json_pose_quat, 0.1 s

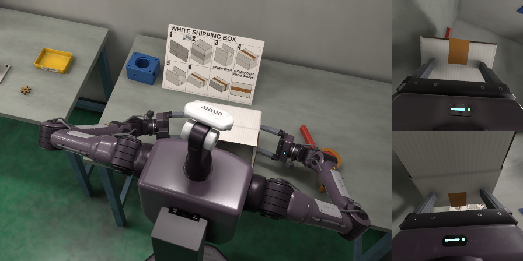R 463 -141 161, 15 99 -7, 25 3 97, 110. L 428 152 160, 38 -92 -7, 25 3 97, 109. Base. Camera -508 -142 1639, 53 14 -84, 30 -95 3
{"right": {"position": [0.463, -0.141, 0.161], "rotation": [0.030, -0.142, -0.717, -0.682], "gripper": 0.110}, "left": {"position": [0.428, 0.152, 0.160], "rotation": [0.680, 0.695, 0.227, 0.051], "gripper": 0.109}, "base": [0.000, 0.000, 0.000]}

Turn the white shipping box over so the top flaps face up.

{"right": {"position": [0.461, -0.136, 0.155], "rotation": [0.062, -0.230, -0.721, -0.651]}, "left": {"position": [0.428, 0.148, 0.155], "rotation": [0.654, 0.691, 0.308, 0.010]}}
